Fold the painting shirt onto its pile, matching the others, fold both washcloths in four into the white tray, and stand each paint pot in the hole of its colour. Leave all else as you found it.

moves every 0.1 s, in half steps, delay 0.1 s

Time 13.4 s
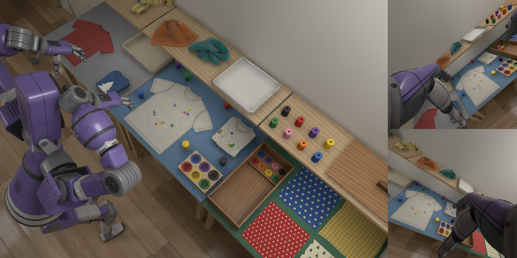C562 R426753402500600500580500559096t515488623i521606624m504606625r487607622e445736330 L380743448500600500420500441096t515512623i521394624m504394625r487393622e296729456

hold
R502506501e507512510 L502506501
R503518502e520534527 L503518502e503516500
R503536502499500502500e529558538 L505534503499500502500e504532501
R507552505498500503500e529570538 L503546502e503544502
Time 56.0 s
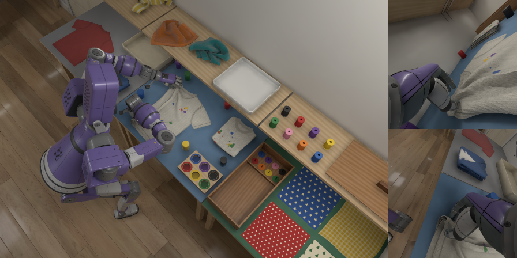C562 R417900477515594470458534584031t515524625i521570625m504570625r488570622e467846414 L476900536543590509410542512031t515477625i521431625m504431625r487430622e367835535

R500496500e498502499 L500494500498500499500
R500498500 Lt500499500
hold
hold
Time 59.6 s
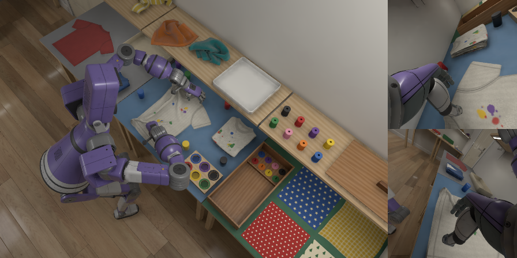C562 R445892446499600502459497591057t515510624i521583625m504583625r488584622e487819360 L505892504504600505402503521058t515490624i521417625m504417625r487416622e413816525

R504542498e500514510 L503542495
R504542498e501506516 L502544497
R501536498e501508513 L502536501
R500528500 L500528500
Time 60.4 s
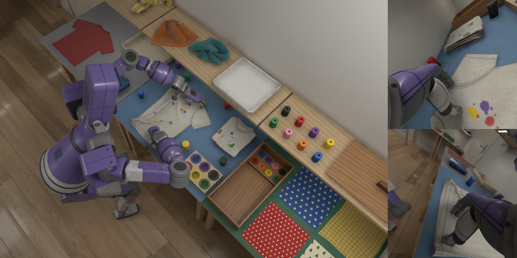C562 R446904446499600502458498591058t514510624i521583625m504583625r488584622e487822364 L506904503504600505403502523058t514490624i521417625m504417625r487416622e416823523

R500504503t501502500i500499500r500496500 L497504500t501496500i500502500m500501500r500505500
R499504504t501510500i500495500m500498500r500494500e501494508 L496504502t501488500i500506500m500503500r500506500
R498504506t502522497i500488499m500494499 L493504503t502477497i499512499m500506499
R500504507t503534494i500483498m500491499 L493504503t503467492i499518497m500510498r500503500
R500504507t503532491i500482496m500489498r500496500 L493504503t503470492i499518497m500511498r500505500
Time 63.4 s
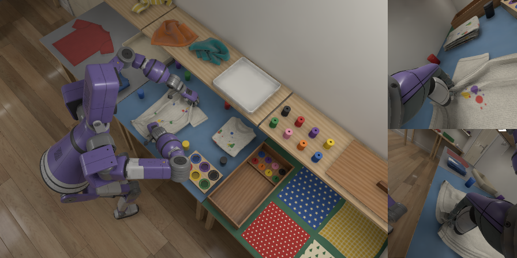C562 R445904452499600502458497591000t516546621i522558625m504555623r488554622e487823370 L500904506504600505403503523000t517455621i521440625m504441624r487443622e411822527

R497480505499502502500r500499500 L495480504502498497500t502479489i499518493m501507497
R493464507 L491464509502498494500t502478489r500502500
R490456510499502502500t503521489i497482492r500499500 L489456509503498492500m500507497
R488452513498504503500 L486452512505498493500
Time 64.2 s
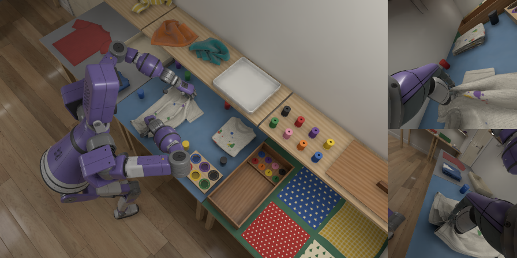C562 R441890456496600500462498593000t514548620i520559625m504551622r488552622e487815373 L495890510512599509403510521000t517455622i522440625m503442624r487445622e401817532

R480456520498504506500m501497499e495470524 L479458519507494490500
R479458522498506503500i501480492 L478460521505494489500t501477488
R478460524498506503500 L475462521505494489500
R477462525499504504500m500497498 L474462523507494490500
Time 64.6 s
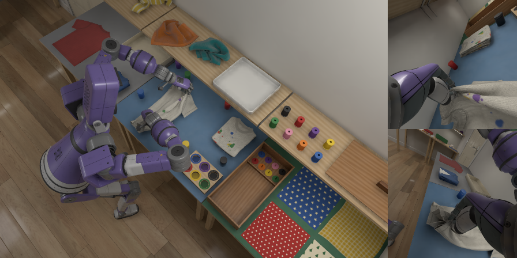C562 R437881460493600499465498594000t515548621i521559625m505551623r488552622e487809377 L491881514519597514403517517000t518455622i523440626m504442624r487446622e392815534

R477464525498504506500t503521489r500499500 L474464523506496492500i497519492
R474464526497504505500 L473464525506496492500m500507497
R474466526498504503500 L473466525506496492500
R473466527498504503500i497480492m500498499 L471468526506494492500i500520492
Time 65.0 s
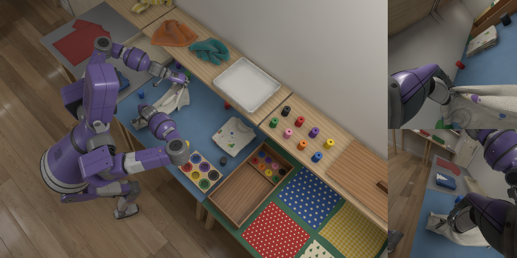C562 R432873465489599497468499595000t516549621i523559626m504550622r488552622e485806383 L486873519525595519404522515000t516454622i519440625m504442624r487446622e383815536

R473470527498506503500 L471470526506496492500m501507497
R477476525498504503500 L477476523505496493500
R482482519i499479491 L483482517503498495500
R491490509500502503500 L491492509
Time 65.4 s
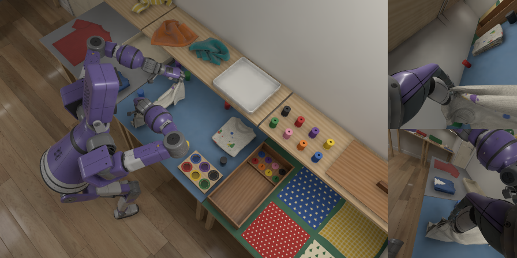C562 R426868471487599496471500596000t515549621i521559626m504550622r488551622e483802390 L481868524529593523405527512000t516454622i520440625m504442624r487446622e374815537

hold
R500500500t503520489 L500500500
Ri495481492m500497499r500499500 L500500500500498500500
hold
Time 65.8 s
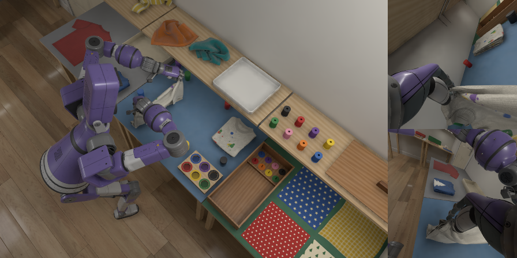C562 R426867471486599497472499596000t515551620i525557625m504551622r488551622e483802391 L480867525530593523405528513000t516454622i520440625m504442624r487446622e372815537

hold
L500500500
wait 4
R500500500498500499500
hold
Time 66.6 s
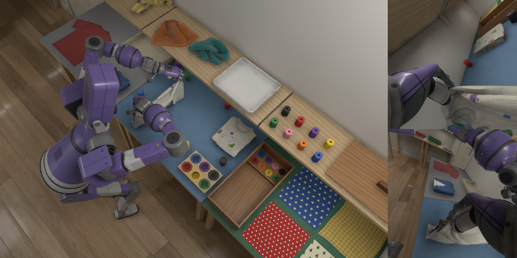C562 R426867471486599497472499596000t515551620i524557626m504551623r488551622e483802391 L480867525530592524405528512000t516454622i520440625m504442624r487446622e372815537

hold
hold
hold
hold
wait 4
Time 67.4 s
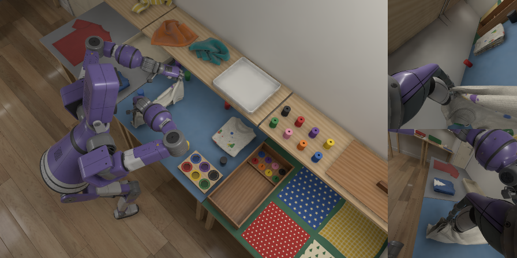C562 R426867471487599496472500596000t515552620i524556625m504551623r488551622e483802391 L480867525530592524405528512000t516454622i520440625m504442624r487446622e372815537

hold
Rm501496498
hold
hold
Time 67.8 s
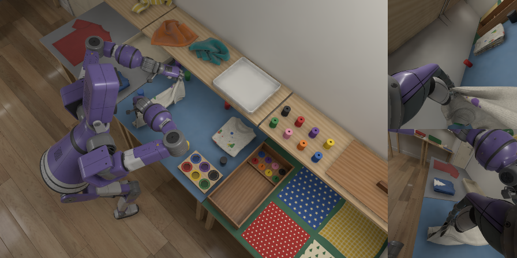C562 R426867471487599496472500596000t514552620i524554625m504551623r488551622e483802391 L480867525530592524405528512000t516454622i520440625m504442624r487446622e372815537

hold
hold
hold
hold
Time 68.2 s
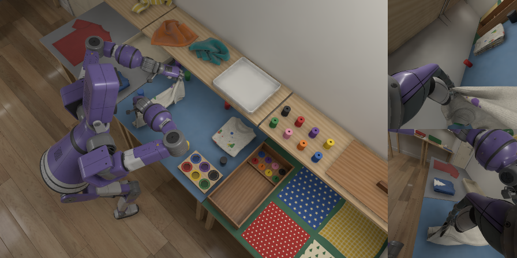C562 R426867471487599496472500596000t514552620i524554625m504551623r488551622e483802391 L480867525530592524405528512000t516454622i520440625m504442624r487446622e372815537

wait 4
R503494490 L507494497e510490500
R505490479 L516490494
R515496472503498500500 L525494486500502503500
R523508467506496499500e512504452 L527508480499504509500
R530522468508494499500e513514448 L530522475499504512500e548490495
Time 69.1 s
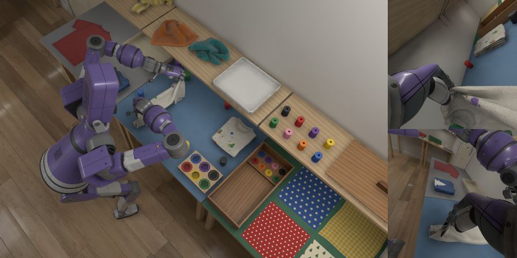C562 R427866468487599497471500596000t514552620i524554625m504551623r488551622e484801387 L483866524529593524405527512000t516454622i520440625m504442624r487446622e375813537

R529532469508494499500 L530530475498504513500e551492494
R530534472510494500500 L531532473499506512500e552492493
R529538469509494501500 L530540475498506513500
R528534471508494499500 L529532476498504513500
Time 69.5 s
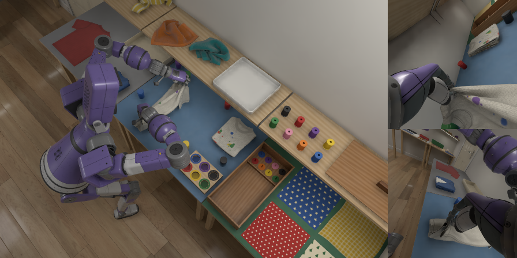C562 R433871462488599502467494594000t514552620i524554625m504551623r488551622e486806377 L489871518522595522403519516000t516454622i520440625m504443624r487446622e386812536

R527534473508496499500 L529532476498504513500
R527536473510496500500 L527536475498504513500
R526536474510496500500 L526536477499504512500
R526538474510494500500e499512460 L526536477500504514500
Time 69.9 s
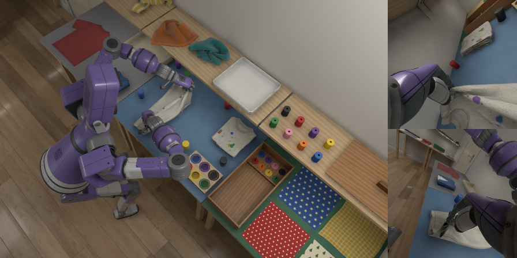C562 R439878456488599508464488593000t514552620i524554625m504551623r488551622e487812367 L494879513513597520402510518000t516454622i520440625m504443624r487446622e397812533

R525538476510496500500e497472483 L526536477500504514500
R525540476512496501500e496450502 L526538477498504516500
R523542475512496501500e497452508 L524542480498504516500
R523540477510498500500 L523540482501504516500
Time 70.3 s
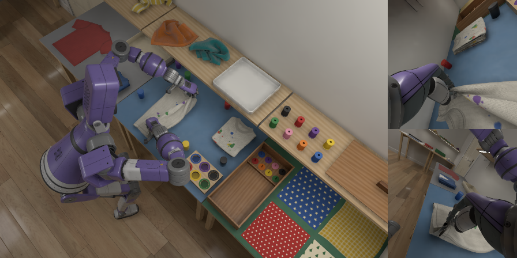C562 R444886451487598516461480590000t514552620i524554625m504551623r488551622e487809363 L499886509503598519402499521000t516455622i520440625m504443624r487446622e408813528

R521540478509498501500 L521542481500504517500
R519544477509496501500 L520542482500504517500
R518544481510496500500 L518542486500504517500
R513538485510496500500 L511534488500502514500e540498467
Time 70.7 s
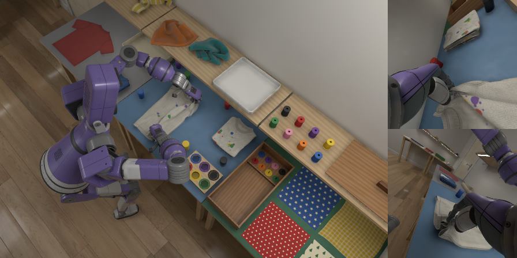C562 R448895447486596523459474587000t514552620i524554625m504551623r488551622e486807363 L503895505492598519404488524000t516455622i520440625m504443624r487446622e418816522

R510528490507498500500e502532484 L507520493e534482473
R505516493e499522487 L506504499500500503500e519480484
Re500512493 Le507492493
hold
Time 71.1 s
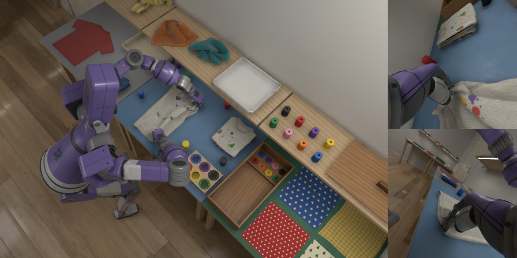C562 R450901444486595527458469585000t514552620i524554625m504551623r488551622e487812361 L505900503485597519405481525000t516455622i520440625m504443624r487446622e424815517

hold
hold
L500500500
hold
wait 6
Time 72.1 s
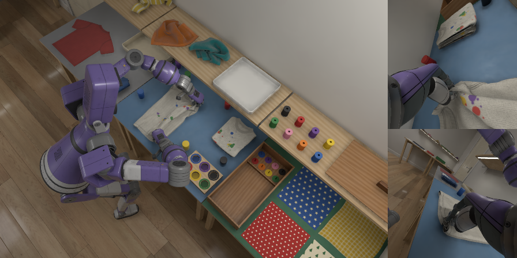C562 R450901444486595527458469585000t514552620i524554625m504551623r488551622e487812361 L505900503485597519405481525000t516455622i520440625m504443624r487446622e425815517

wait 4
Rt504515492i496486494m500497499r500501500 Lt502479489i500518493m501506497r500499500
Rt502500499i497496497m500505501r500508500 Lt500494496i501508496m500499499r500494500
Rt501480504i499508500m500508501r500513500 Lt499513502i501496500m500491501r501492499
Rt502476505i500514501m500513502r500516500 Lt498521503i501491500m500488501r500488500
Rt502469506i498516501 Lt498523503i500489501m500489501r500489500
Rt501478503m500512502r500508500 Lt499514501i500493500m500495500
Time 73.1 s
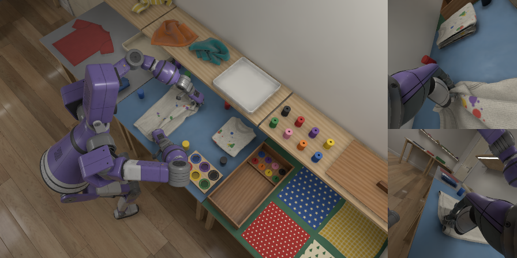C562 R450901444486595527458469585003t515541622i523561625m504558623r488562622e487812361 L505900503485597519405481525013t516464623i521437625m504435625r488438621e425815517

Rt500491501i499504500 Lt500504500i500498500m500499500
Rt500499500i499500500
Ri500499500
hold
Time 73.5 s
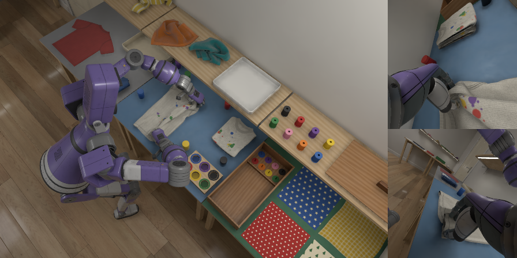C562 R450901444486595527458469585031t516523625i520570625m504570625r488570622e487812361 L505900503485597519405481525031t515476624i521430625m504431625r487430622e425815517

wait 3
R500498500 L500496500
R500494500 L500494500
R500492500 L500492500
R500492500 L500494500
R500494500 L500494500
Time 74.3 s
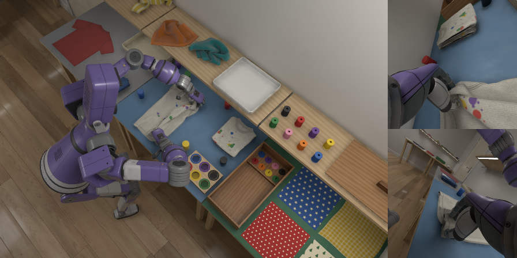C562 R450900444486595527458469585031t516524624i521570625m504570626r488570622e487811361 L505899503485597519405481525031t515476624i521431625m504431625r487430622e425814517

R500496500e500502490 L500494500
R500498500e500506490
Re500504497
hold
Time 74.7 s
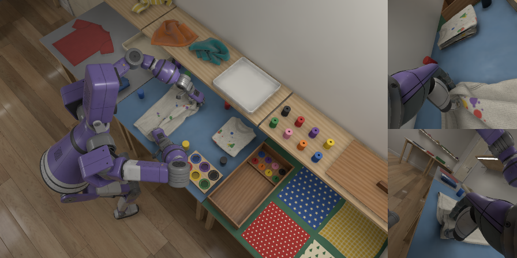C562 R450899444486595527458469585031t516524624i521570625m504570626r487570622e486811360 L505898503485597519405481525031t515476624i521431625m504431625r487430622e424813517

hold
hold
hold
hold
R500480500497504498500t499495500i500505500m500505500r500505500 L497480500498494496500t500505500i500495500m500495500r500494500
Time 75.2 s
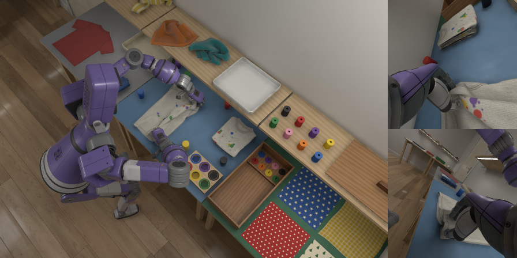C562 R450899444486595527458469585031t516524624i521570625m504570626r487570622e486811360 L505898503485597519405481525031t515476624i521431625m504431625r487430622e424813517

R500460500492510494500t499490500i500511500m500511500r500511500 L493460500496488492500t500510500i500489500m500489500r500489500
R503444500487516494500t500487500i500513500m500513500r500512500 L486444502491480489500t500513500i500487500m500487500r500488500
R503442500485522494500r500509500 L479444502489476487500r500491500
R506446502487528498500t500495500 L475450504493474490500
